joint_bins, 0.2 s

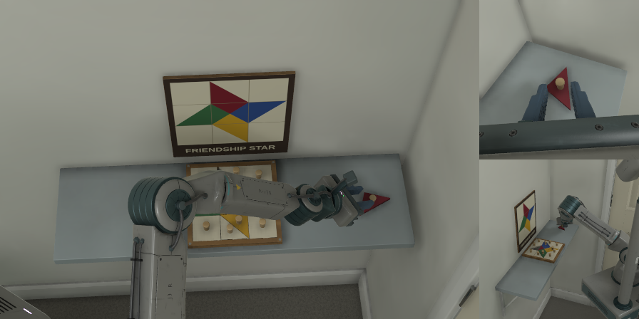R joints -42 58 -51 103 -27 -12 -104, 736 -8 59, 73 -30 -61, -37 -93 0, 32. Torso joints 490. Camera -99 -293 1641, 41 31 -86, 61 -79 0

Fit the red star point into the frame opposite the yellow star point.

133 134 131 120 129 130 130 74 128
